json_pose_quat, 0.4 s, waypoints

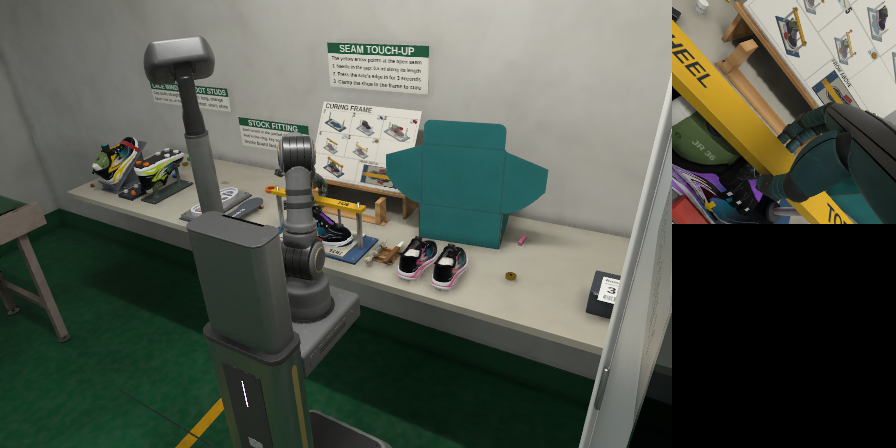R 450 219 170, 0 -7 -100, 100 1 -1, 38, tips 13 18 105, 18 68 105, 3 69 105. Base. Camera -803 -696 922, 73 49 -48, 53 -85 -7
{"arm": {"position": [0.450, 0.219, 0.170], "rotation": [0.023, 0.705, 0.709, -0.026], "gripper": 0.038, "thumb": [0.013, 0.018, 0.105], "index": [0.018, 0.068, 0.105], "middle": [0.003, 0.069, 0.105]}, "base": [0.000, 0.000, 0.000]}

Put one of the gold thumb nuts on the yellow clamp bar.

{"arm": {"position": [0.449, 0.219, 0.213], "gripper": 0.051, "thumb": [0.013, 0.008, 0.105], "index": [0.018, 0.071, 0.105], "middle": [0.003, 0.070, 0.105]}}
